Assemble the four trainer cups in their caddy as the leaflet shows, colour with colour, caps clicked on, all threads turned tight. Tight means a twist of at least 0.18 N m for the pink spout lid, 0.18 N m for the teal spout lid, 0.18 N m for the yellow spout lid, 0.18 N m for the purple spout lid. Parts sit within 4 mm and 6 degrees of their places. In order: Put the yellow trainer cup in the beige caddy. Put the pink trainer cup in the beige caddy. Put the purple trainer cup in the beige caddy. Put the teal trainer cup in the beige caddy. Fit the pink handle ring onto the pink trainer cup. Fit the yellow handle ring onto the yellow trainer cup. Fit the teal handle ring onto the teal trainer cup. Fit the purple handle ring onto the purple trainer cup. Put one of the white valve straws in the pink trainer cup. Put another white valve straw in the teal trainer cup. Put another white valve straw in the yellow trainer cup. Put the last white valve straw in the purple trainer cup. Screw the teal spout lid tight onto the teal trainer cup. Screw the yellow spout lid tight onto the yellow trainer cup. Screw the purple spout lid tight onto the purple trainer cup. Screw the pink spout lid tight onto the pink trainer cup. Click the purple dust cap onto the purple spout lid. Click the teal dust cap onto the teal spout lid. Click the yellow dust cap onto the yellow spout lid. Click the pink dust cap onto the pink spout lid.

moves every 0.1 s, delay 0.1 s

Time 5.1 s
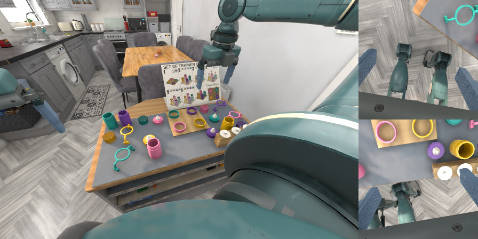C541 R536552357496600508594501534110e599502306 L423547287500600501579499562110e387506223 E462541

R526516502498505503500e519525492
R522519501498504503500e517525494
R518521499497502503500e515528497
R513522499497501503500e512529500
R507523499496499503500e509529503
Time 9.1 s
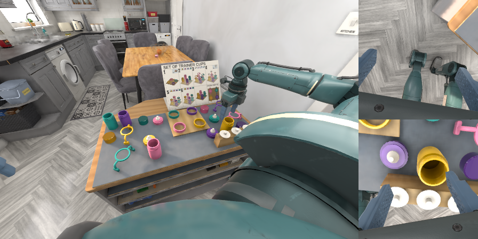C541 R564596365500600500581500558074e610536306 L393568268500600501573499568110e377521195 E462541

R513511503 L474534483499498501500
R505504501 L483528488500499501500
L491517494
L497506498
hold
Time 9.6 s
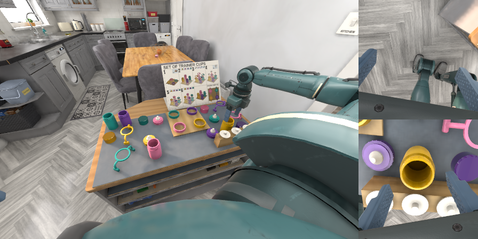C541 R567599365500600501582500558074e611535304 L385579262500600500572500570110e376527188 E462541

hold
hold
hold
R498516502499500499500
R497530503
R497535502
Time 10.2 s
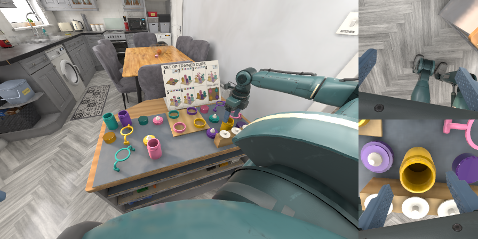C541 R566605366501600500582500558074e610535306 L385579262500600500572500570110e376527188 E462541

R499529501
R500520500
R500511500
hold
hold
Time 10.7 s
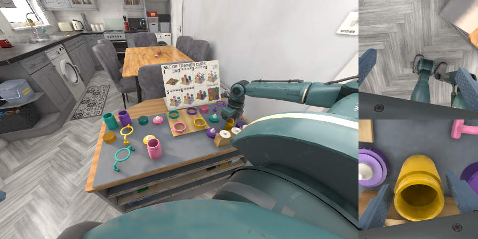C541 R566614366501600500582500558074e609536309 L385579262500600500572500570110e376527188 E462541

R500500500500500500470
hold
hold
hold
hold
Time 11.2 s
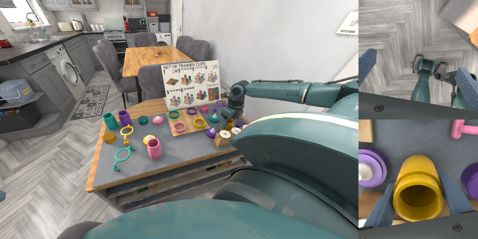C541 R566614366501600500582500558057e609536309 L385579262500600500572500570110e376527188 E462541

hold
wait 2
R500491500
R499480500
R493470502
R485465505
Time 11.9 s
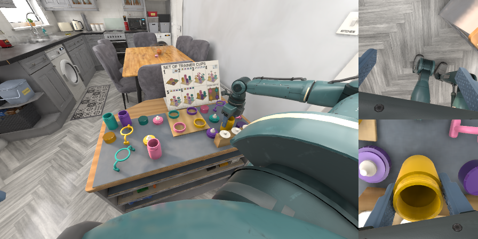C541 R565607367501600500582499558056e609536308 L385579262500600500572500570110e376527188 E462541

R473469510
R463478514
R456488516
R454496517
R454504517500499500500
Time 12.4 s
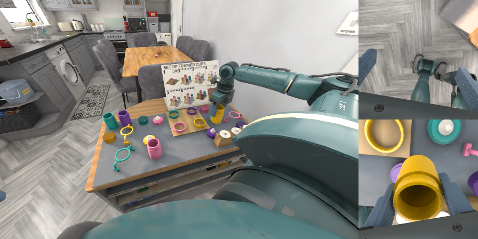C541 R546597374501600500582499558056e599540321 L385579262500600500572500570110e376527188 E462541

R457510516e470507529
R466515512
R478516508
R490512503
R497505501
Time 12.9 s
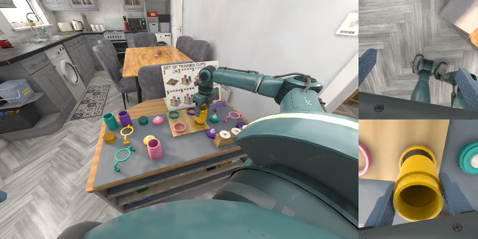C541 R531604379501600500581499558056e588544331 L385580262500600500572500570110e376528188 E462541

hold
R500500500
R500500500
R501504501
R502508501
R501511501
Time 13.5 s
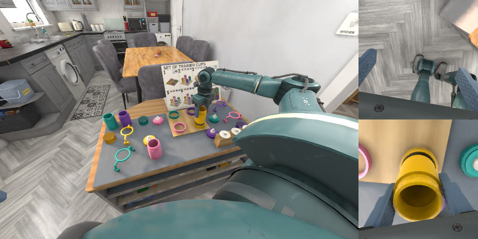C541 R532606379501600500581499558056e588544331 L385580262500600500572500570110e376528188 E462541

R500511500
R500511500
R500511500
R500509500
R500507500
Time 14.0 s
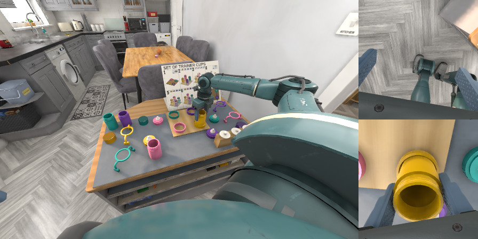C541 R532611379501600500581499558056e588545331 L385580262500600500572500570110e376528188 E462541

hold
hold
hold
R500502500500500500517
hold
hold
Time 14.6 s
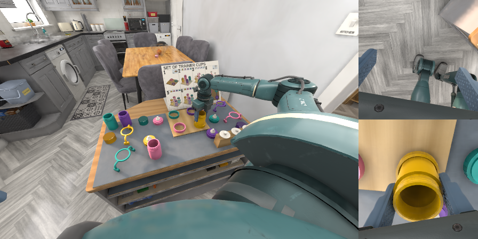C541 R532613379501600500581499558066e588546331 L385580262500600500572500570110e376528188 E462541

hold
R500493500
R500483500
R498470498
R495459496
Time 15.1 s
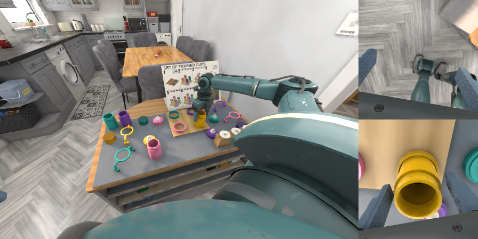C541 R532608379501600500581499558073e588544330 L385580262500600500572500570110e376528188 E462541

R486458488
R473467477499501500500
R462480468
R458489464e483497512
R457495463
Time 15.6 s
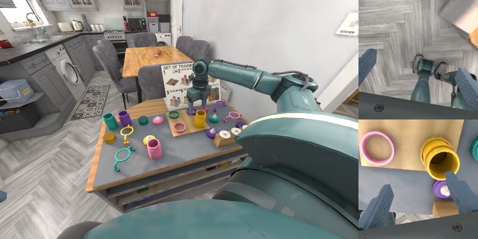C541 R519592369501600500582499557073e584542334 L385580262500600500572500570110e376528188 E462541

R457498463
R457502464
R457504464
R457506464500501500500
R457507464
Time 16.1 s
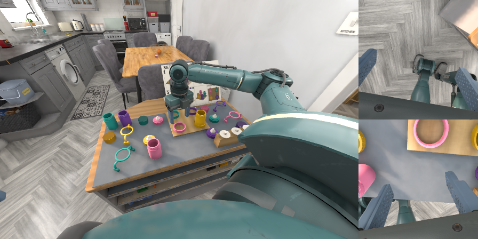C541 R497591350501600500582499557073e569544341 L385579262500600500572500570110e376527188 E462541

R457509464e459505511
R458512464e458504509
R463515468
R471517475
R481514485
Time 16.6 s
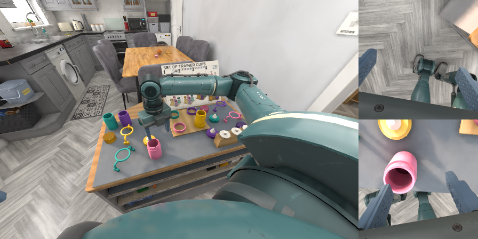C541 R476597332501600500582499557073e548547345 L385579262500600500572500570110e376527188 E462541

hold
R498502498
hold
hold
R501512501
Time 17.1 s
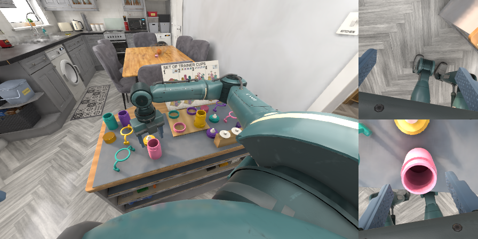C541 R473600330501600500582499557073e546548345 L385579262500600500572500570110e376527188 E462541

R501525501
R502531500
R500528500
R500520500
R500511500
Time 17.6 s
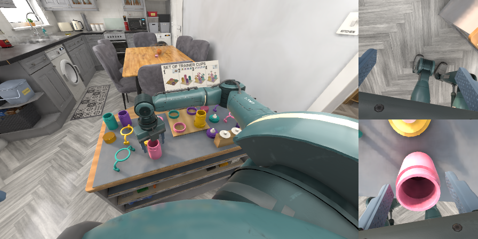C541 R473611330501600500582499557073e546553344 L385579262500600500572500570110e376527188 E462541

R500504500
hold
hold
R500500500500500500472
hold
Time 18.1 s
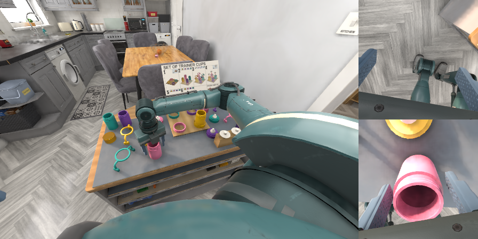C541 R473614330501600500582499557073e546555344 L385579262500600500572500570110e376527188 E462541

hold
hold
hold
hold
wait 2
R501490502
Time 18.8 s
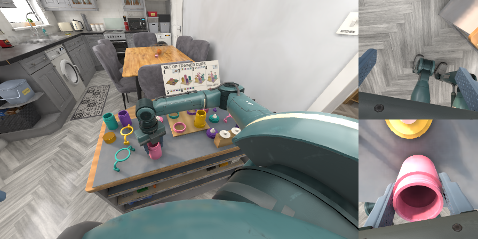C541 R473614330501600500582499557057e546555344 L385579262500600500572500570110e376527188 E462541

R504480506
R512475517
R521478529
R527483538e530485498 L500500500
R529489542
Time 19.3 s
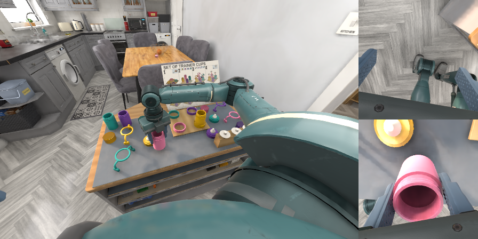C541 R479605338501600500582499557057e552551344 L385579262500600500572500570110e376527188 E462541

R530493544500500500500
R531496544
R531499544
R530501542
R526504536
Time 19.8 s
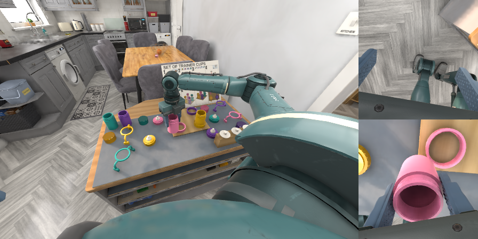C541 R497602363501600499582500557057e568547341 L385579262500600500572500570110e376527188 E462541

R519506527
R510504515
R504501506
hold
hold
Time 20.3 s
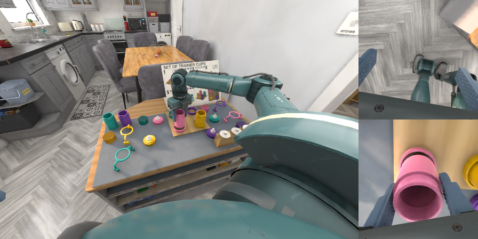C541 R502604370501600500582499557057e570547340 L385579262500600500572500570110e376527188 E462541

R499504499
R499508499
R500511500
R500512500
R500512500
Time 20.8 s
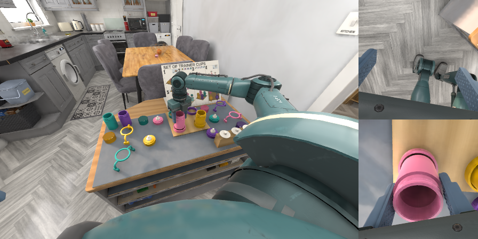C541 R502608370501600500582500557057e570548340 L385579262500600500572500570110e376527188 E462541

R500511500
R500509500e500499500
R500507500
R500503500
R500502500
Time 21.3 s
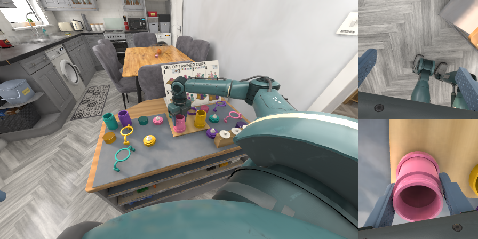C541 R502612370501600500582499557057e570549340 L385580262500600500572500570110e376527188 E462541

hold
hold
R500502500500500501516
hold
hold
hold
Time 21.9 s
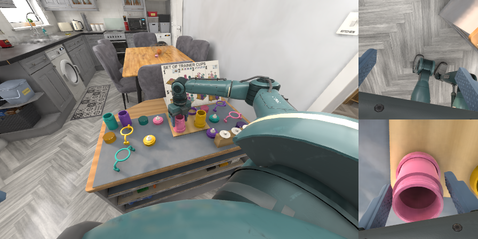C541 R502612370500600500582500557073e570549340 L385580262500600500572500570110e376527188 E462541

R500494500
R500485500
R499472500
R496461500500499500500
R486459502501498502500
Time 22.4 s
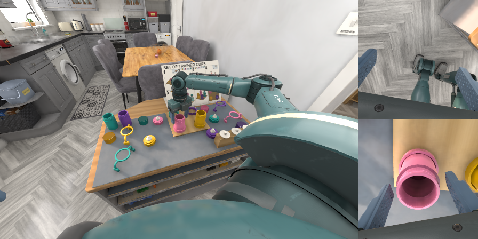C541 R501602370500600500582500557073e570546340 L385579262500600500572500570110e376527188 E462541

R470465505502496504500
R456475507504494505500
R449484507505492506500
R447490508505492506500e462496508
R446494509505493507500e462496506
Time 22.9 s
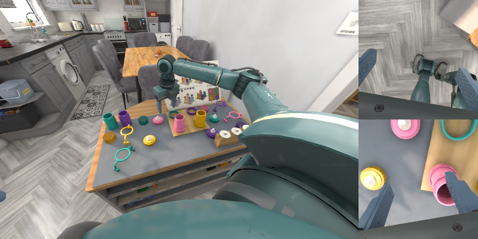C541 R483590373492600505576503565073e559544344 L385580262500600500572500570110e376527188 E462541

R445497509506493507500
R446500508506492507500
R446501508506492506503
R447503509507493506500
R446505509507493507500
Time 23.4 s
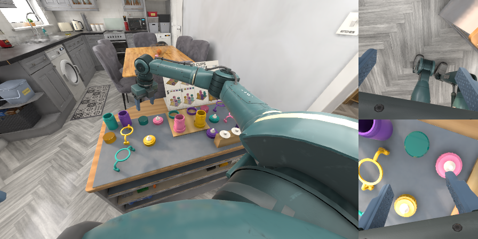C541 R454589378480597512566504575076e538544345 L385580262500600500572500570110e376527188 E462541

R447508509507493507500
R447511508507493506500
R448514508507494506500
R456517507507495505500
R469521506505496503500
